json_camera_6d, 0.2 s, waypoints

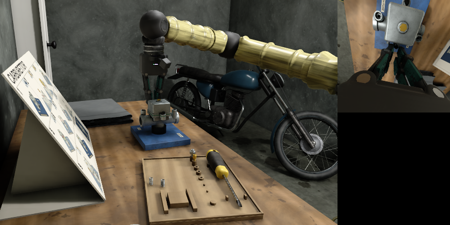R -50 -40 965, -2 96 28, -96 5 -27, 12. Camera 1164, 1 -96 -28
{"arm": {"position": [-0.050, -0.040, 0.965], "rotation": [0.270, 0.276, -0.923, -0.963, 0.053, -0.266], "gripper": 0.012}}

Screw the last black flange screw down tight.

{"arm": {"position": [-0.058, -0.039, 0.961], "rotation": [0.622, 0.234, -0.747, -0.782, 0.160, -0.602], "gripper": 0.023}}
